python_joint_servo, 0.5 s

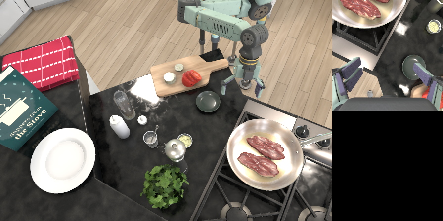R joints 90 107 -64 110 -85 95 -139, 658 -261 1020, 34 -22 -91, -30 -95 11, 120. Torso joints 584. Camera 1109 -580 1980, -45 2 -90, 27 96 -11
arm.servo_j([1.562, 1.870, -1.115, 1.915, -1.482, 1.654, -2.432])
arm.gripper.move(0.120)
torso.move(0.584)

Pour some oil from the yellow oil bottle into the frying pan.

arm.servo_j([1.812, 1.793, -1.048, 1.953, -1.640, 1.554, -2.505])
